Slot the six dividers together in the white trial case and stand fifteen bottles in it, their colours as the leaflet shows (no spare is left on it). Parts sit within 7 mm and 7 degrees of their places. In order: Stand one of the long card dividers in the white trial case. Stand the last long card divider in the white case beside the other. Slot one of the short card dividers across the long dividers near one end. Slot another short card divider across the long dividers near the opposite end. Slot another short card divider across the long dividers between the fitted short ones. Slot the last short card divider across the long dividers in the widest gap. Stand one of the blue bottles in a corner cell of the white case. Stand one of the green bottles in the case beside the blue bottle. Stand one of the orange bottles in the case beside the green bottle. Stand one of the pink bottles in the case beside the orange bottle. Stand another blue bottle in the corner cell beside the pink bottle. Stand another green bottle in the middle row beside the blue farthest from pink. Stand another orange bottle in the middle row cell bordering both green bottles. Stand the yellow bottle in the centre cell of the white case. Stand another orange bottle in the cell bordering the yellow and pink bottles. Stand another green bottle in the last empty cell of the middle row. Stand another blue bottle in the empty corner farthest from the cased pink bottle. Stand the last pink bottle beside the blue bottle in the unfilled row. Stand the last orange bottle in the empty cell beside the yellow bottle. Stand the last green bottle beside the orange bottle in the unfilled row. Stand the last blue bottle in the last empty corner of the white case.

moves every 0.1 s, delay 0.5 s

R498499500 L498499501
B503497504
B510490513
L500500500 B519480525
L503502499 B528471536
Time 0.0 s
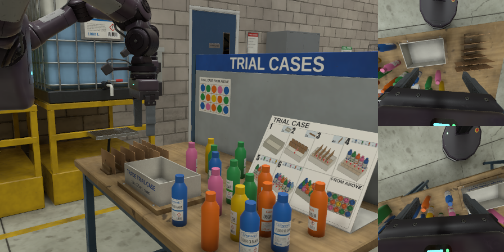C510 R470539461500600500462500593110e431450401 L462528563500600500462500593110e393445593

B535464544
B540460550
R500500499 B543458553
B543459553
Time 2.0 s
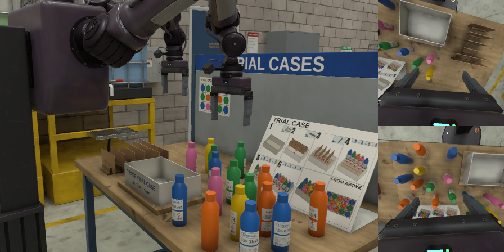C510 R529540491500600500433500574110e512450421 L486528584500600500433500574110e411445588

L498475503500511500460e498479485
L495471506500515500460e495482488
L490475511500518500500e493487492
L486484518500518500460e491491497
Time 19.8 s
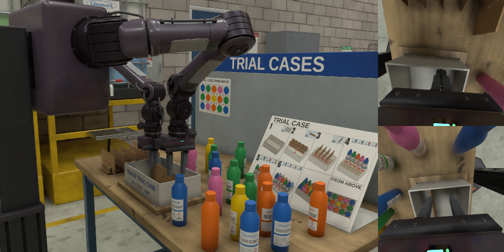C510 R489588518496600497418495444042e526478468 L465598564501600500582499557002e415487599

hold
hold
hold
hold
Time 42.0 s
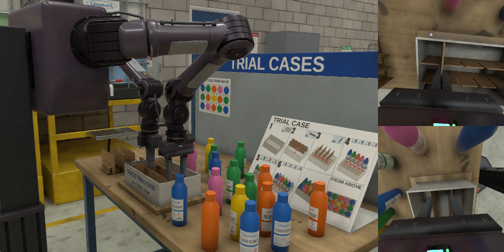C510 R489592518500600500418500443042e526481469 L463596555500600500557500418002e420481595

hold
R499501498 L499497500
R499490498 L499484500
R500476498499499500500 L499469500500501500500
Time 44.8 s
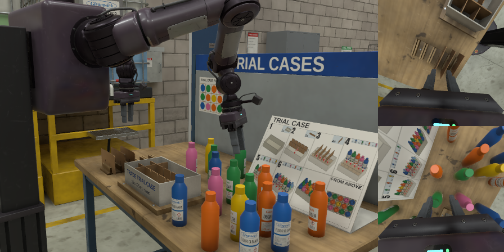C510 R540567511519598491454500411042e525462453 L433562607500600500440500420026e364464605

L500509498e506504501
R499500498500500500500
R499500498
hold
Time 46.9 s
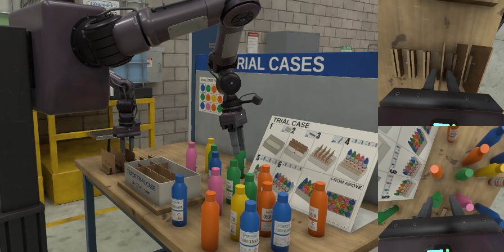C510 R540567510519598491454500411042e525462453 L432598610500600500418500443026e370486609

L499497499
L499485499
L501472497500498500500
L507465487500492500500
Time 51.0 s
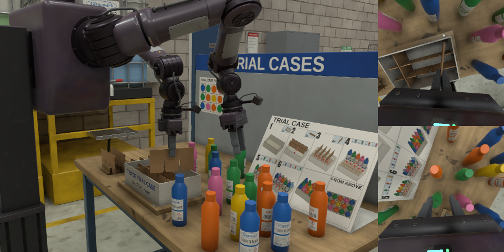C510 R540567510518598491454500411042e525462453 L485574523500600500524500403002e441473572

L498502501500485499500
L498501500500482499500
L498503500500483500500
L499506500500486500500
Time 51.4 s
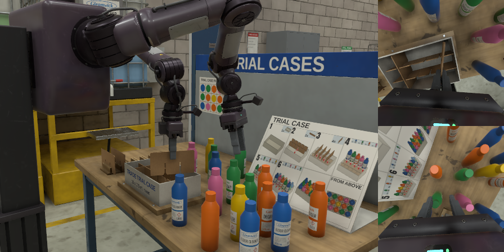C510 R540567510518598491454500411042e525462453 L486577523500600501524501403002e441474572

L499510500500490500500
L498514500500495500500
L498517500
L498516500
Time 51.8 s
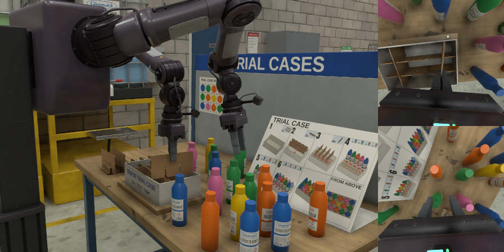C510 R540567510518598491454500411042e525462453 L486578523501600500543499410002e441477573

L499514500
L499513500
L499510500
L498505500
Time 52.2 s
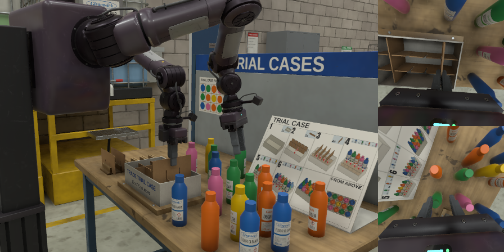C510 R540567510518598491454500411042e525462453 L486584523500600500557500418002e441483573

L498501500
hold
hold
L499509500
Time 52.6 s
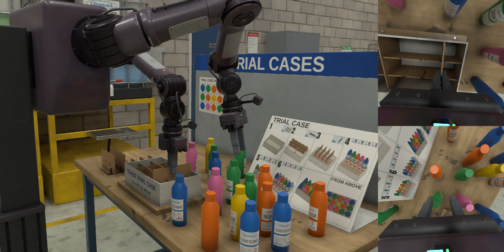C510 R540567510518598491454500411042e525462453 L486590523500600500557500417002e442486572

L499519500
L498518500
L499511500500500500516
L499504500
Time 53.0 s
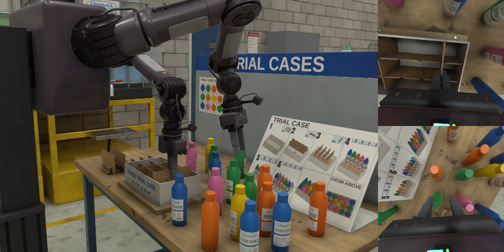C510 R540567510518598491454500411042e525462453 L486591523500600500556500417002e442487572

R498499500
L498500500
hold
hold
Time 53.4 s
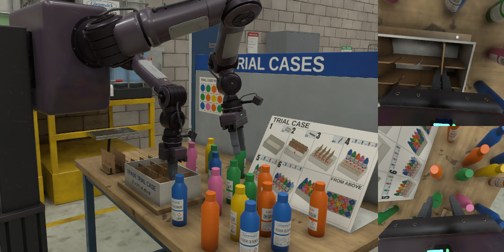C510 R540567510518598491454500411042e525462453 L486598523500600500556500417002e443490570

L499497500
L498485500e501490501
L498471500e499480504
L499458500500506500500
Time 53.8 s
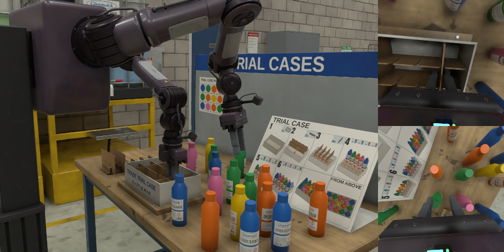C510 R540567510518598491454500411042e525462453 L486599523500600500556500417018e443491570

L498451501500512500508
L496451503500515500500
L494454506500517500500
L489462511500517500500
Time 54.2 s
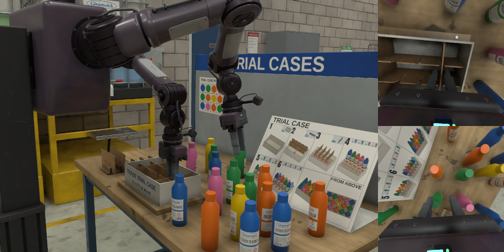C510 R540567510518598491454500411042e525462453 L486594523500600500556500417018e443489570

L485471517500517500500
L480481524500518500500
L476489529500518500500
L472498534500517501500
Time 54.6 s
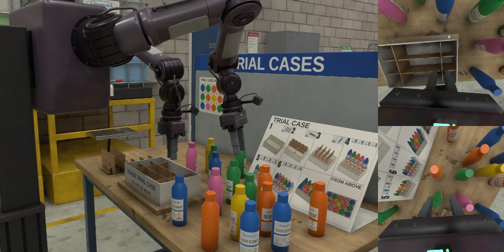C510 R540567510518598491454500411042e525462453 L485574524500600500540500408018e440476574

L469505538500517501500e469492525
L468509539500517500500
L468510539500516500500
L467510540500516500500
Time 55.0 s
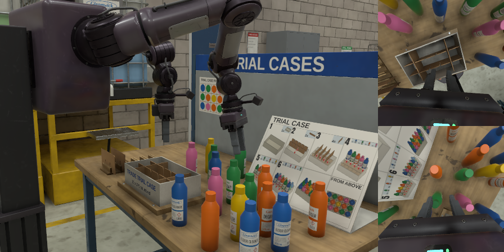C510 R540567510518598491454500411042e525462453 L478562532501600500513500401026e432465581

L467510540501517500500
L467510540501517500500
L468510539500516500500e460500513
L468510539500516500500e457507513
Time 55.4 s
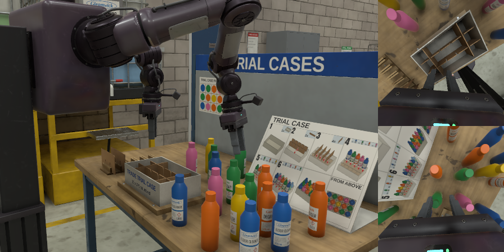C510 R540567510518598491454500411042e525462453 L465565549500600500487500401026e418462593

L468510539500517500500e452521514
L468511540500517500500e448529512
L467511540500516500500e450527506
L468510539501516500500e453522501
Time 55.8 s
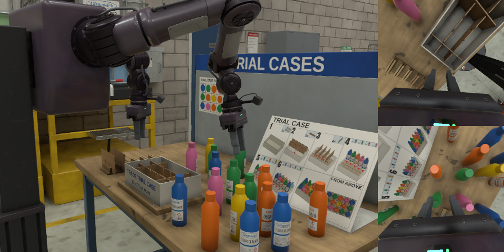C510 R540567510518598491454500411042e525462453 L451569567500600500462500407026e400462602

L469511538501517501500e460517498
L473515534501517501500e471517496
L478520526501516500500
L488520514500511500500
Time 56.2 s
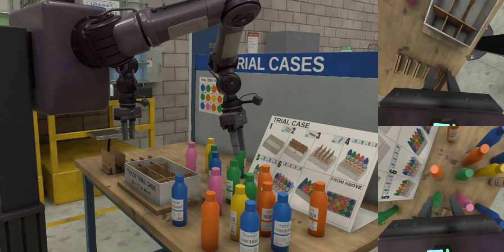C510 R540567510518598491454500411042e525462453 L437574585501600499440500420026e378470608

L497515504500505500500
L500509499
hold
hold
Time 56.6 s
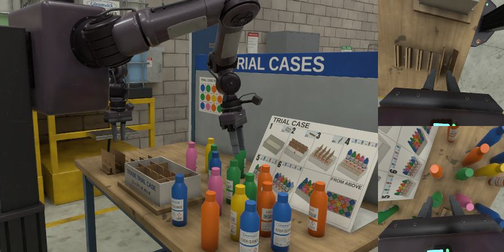C510 R540567511519598490454500411042e525462453 L424581601500600500422500437026e359478607

hold
L499499499
hold
L500500498
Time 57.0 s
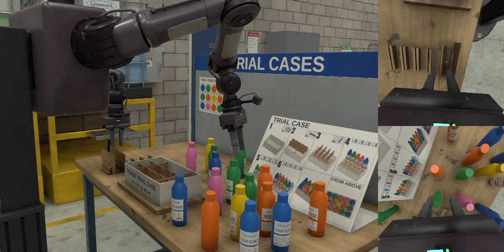C510 R540567511519598490454500411042e525462452 L422587604500600500418500443026e357481606

hold
L500499498
hold
hold
hold
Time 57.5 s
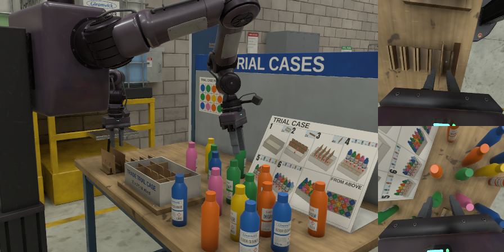C510 R540567511519598491454500411042e525462452 L422587603500600500418500443026e357481606

L500507499
L500514500500501500500e508509503
L500518500e505512503
L500518499
L499514499
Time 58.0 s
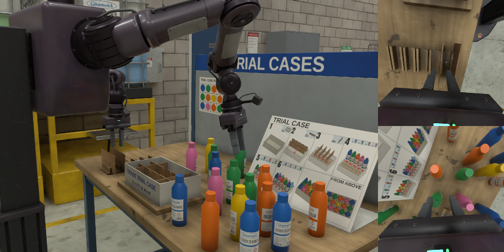C510 R540567511519598490454500411042e525462452 L422587603500600500418500443026e357481607

L499510499
hold
L500501499
L500499499
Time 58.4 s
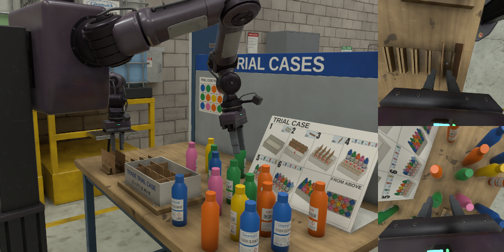C510 R540567511519598490454500411042e525462453 L422594603500600500417500444026e360485607

L500499499501500500474
hold
L499499499500500500500
hold
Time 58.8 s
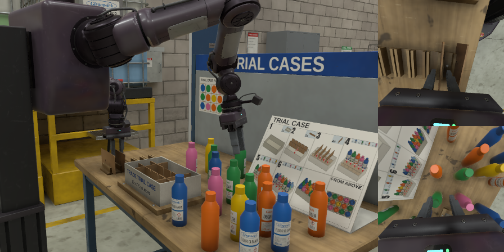C510 R540567511519598490454500411042e525462453 L422597603500600500417500444026e360486607

hold
hold
hold
hold
hold
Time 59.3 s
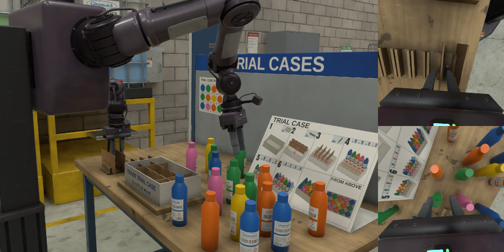C510 R540567511519598491454500411042e525462453 L422597603500600500417500444026e361486607

hold
L499491499
L499477499500499500500
L502466495500494500500
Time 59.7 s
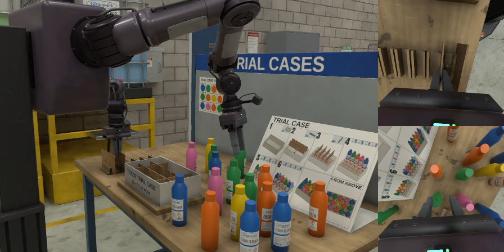C510 R540567511519598490454500411042e525462453 L422597603500600500417500443003e361486607

L507460489500487500500
L515464480500483500500
L524475469500482501500
L530484462500483501500
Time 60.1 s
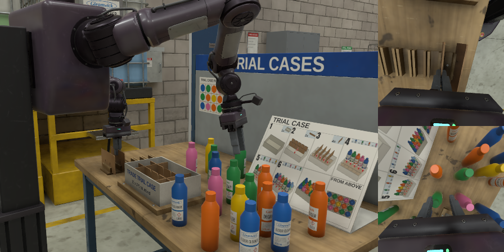C510 R540567511518598490454500411042e525462453 L422595603500600500418500443002e360486607

L532488459500483500500e545495505
L532490457500483500500e548493503
L531490457500483499500e551492498
L531490457500482499500e552488494
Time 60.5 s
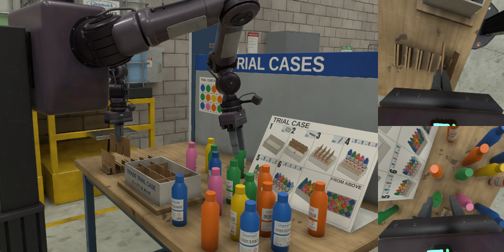C510 R540566511519598490454500411042e525462453 L427579597501600500431501428002e358482607

L531489458499482500500e554485488
L532489458499483500500e554484483
L532490458500483499500e552482478
L532490458500482499500e548488476
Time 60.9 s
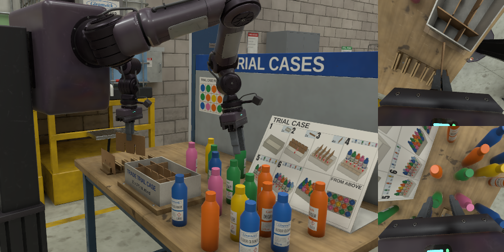C510 R540567511518598490454500411042e525462453 L442574579500600500452500412002e377479609

L531490458500483500500e545489472
L530491459500483500500e542490469
L531491460500482499500e538497469
L525500466500483499500e531507474
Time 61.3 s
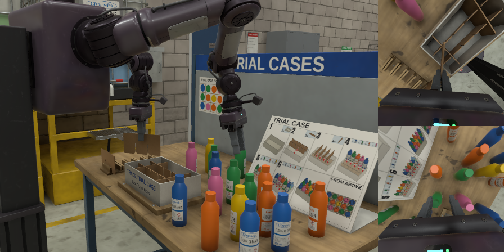C510 R540567510519598491454500411042e525462453 L456569560500600500476500403002e401473604

L516516477500484500500
L508522489499488499500
L502518497499494499500
L498511500
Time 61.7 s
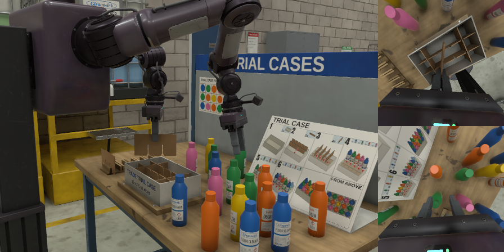C510 R540567510518598491454500411042e525462453 L471565542500600501503501400002e422467592

hold
hold
L499499500
hold
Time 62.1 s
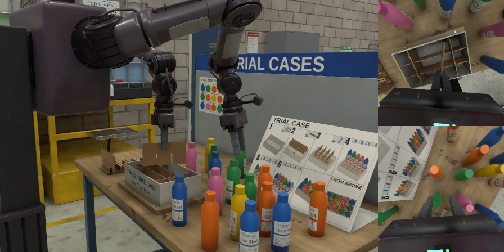C510 R540567510518598491454500411042e525462453 L478572533500600500524500403002e432472583

hold
hold
L498500502
hold
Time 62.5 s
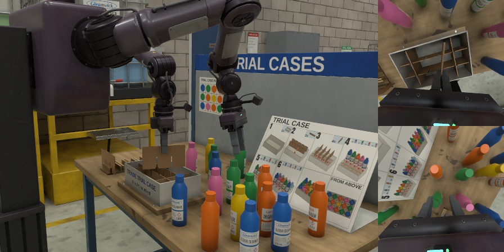C510 R540567510518598491454500411042e525462453 L478574533500600500524500403002e433474583

hold
hold
L499503500500499500500
L500507500
L500508500
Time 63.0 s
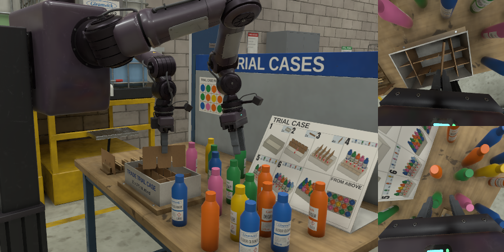C510 R540567510518598491454500411042e525462453 L478574533500600500524500403002e433474583

L499506500501499500500
L498504500501492500500
L498502500500485500500
L498501500500482499500
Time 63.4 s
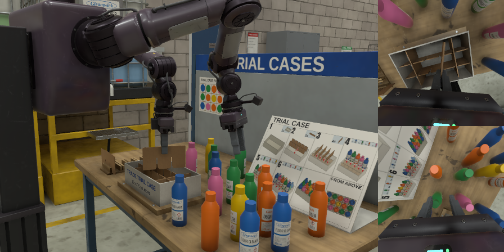C510 R540567510518598491454500411042e525462453 L478576534500600500525500403002e433476583

L499502501500483499500
L498506501500486500500
L498510500500490500500
L499514500500495500500
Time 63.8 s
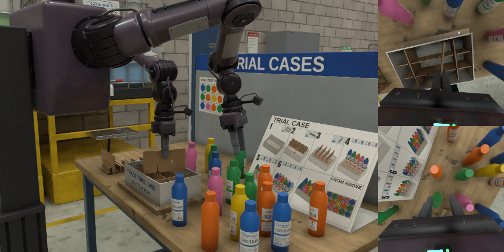C510 R540567510518598491454500411042e525462453 L478578534499600501533501406002e434477583

L499517500
L499516500
L498515500
L498512500
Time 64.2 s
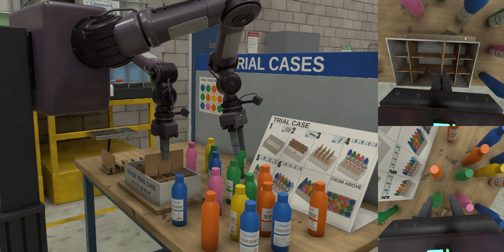C510 R540567510518598491454500411042e525462453 L478580534500600501555501416002e433480584

L498510500
L498506500
L499501500
hold
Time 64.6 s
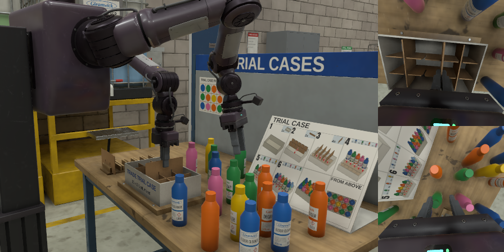C510 R540567510518598491454500411042e525462453 L478587534500600500557501418002e434485583

hold
hold
hold
L498510500
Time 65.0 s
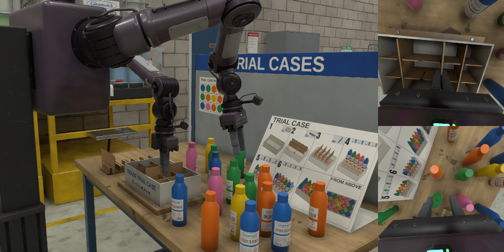C510 R540567510518598491454500411042e525462453 L478591534500600500557501418002e435488582

L498519500
L498517500e503509495
L499511500500500499516e502504497
hold
L498501500
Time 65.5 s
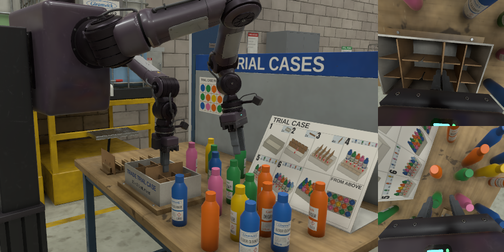C510 R540567510518598491454500411042e525462453 L478592534500600500557500418002e435488582

hold
hold
hold
L499496500500500500500
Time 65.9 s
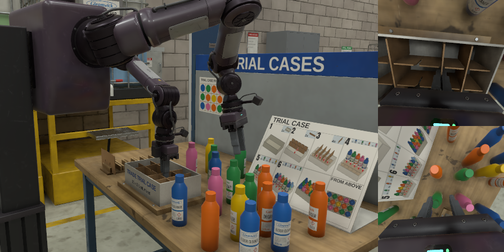C510 R540567510518598491454500411042e525462453 L478598534500600500557500418002e436491581

L499484500
L499470500500501500500
L498457500500507500500
L498450500500513500508
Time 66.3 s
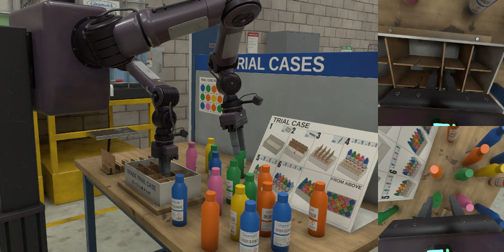C510 R540567510518598491454500411042e525462453 L478599534500600500557500418018e436491581

L496451503500516500500
L493456505500518500500
L489464510500519500500e486468508
L484472514500519501500e483464507
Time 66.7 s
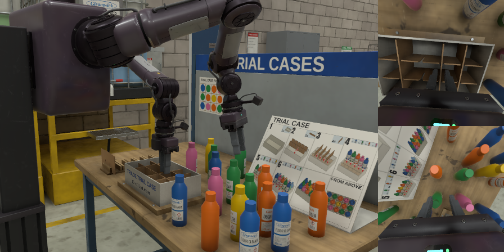C510 R540567510518598491454500411042e525462453 L478590534500600500555500416018e435488582

L478482519500518501500e479471510
L474490524500518500500
L469499529500518500500
L465506533500518500500
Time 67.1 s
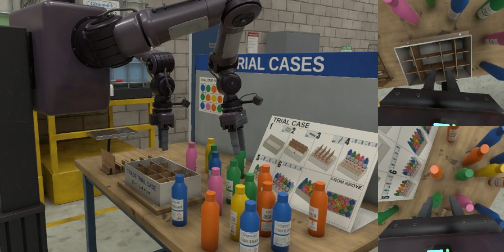C510 R540567510518598491454500411042e525462453 L477569535501600500532500405026e431474585

L463509534500518500500e461505524
L462511535500518501500e458508523
L462512536500518501500e456506519
L462512536500518500500e454504515
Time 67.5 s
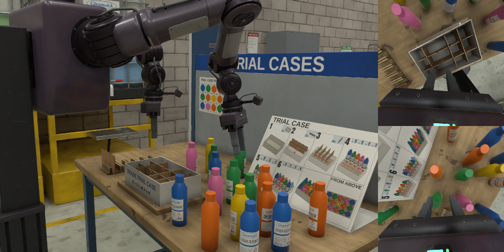C510 R540567510518598491454500411042e525462453 L467562545500600500503500400026e421461591

L462511535500519500500e451507513
L462512535500519500500e447518511
L462512536500519500500e444525507
L462512536501518500500e442527502
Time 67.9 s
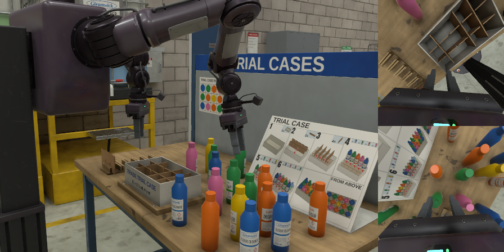C510 R540567510518598491454500411042e525462453 L451567560500600500476500403026e403463601

L462512536501518500500e444522496
L463513534500519500500e450522490
L468516529500519500500e460520489
L474519523501517501500e474517492
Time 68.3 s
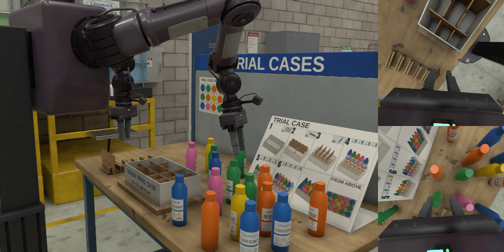C510 R540567510518598491454500411042e525462453 L434572576500600500449500414026e380467607

L486519513501511501500
L496518504500506500500
L501510500
hold
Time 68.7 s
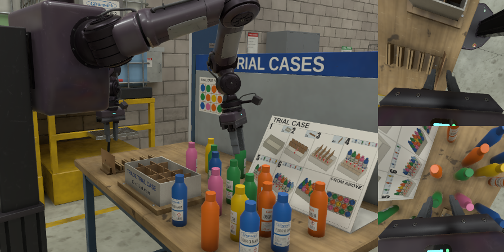C510 R540567511519598490454500411042e525462453 L418579592501600499427500431026e354478605

hold
hold
L499499499
hold
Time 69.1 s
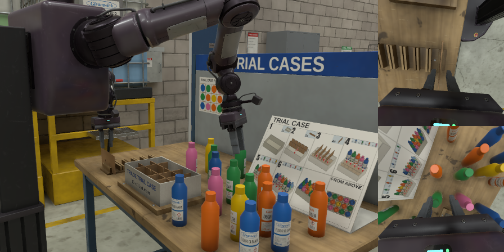C510 R540567511519598490454500411042e525462453 L412587597500600500418500443026e347483603

L500499498
L501499497
hold
hold
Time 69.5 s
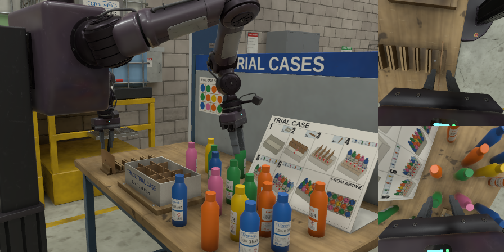C510 R540567511519598491454500411042e525462453 L412587597500600500418500443026e347483603

hold
L499507500
Re501501502 L499515501e507508503
L500518501e507509503
L499518500
